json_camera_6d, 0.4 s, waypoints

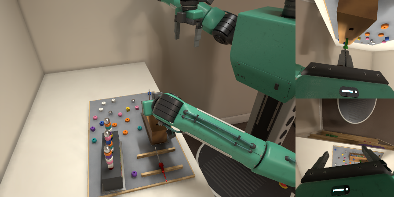R 161 -245 843, 3 82 57, 53 47 -71, 110. L 20 21 771, -18 -4 98, -97 15 -17, 2. Camera 587, -3 -82 -57
{"right": {"position": [0.161, -0.245, 0.843], "rotation": [0.845, -0.322, 0.427, 0.534, 0.466, -0.705], "gripper": 0.110}, "left": {"position": [0.020, 0.021, 0.771], "rotation": [0.140, 0.988, 0.065, -0.974, 0.149, -0.172], "gripper": 0.002}}

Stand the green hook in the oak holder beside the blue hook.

{"right": {"position": [0.161, -0.245, 0.843], "rotation": [0.845, -0.322, 0.427, 0.534, 0.466, -0.705], "gripper": 0.110}, "left": {"position": [0.021, 0.029, 0.776], "rotation": [0.140, 0.988, 0.066, -0.974, 0.149, -0.172], "gripper": 0.000}}
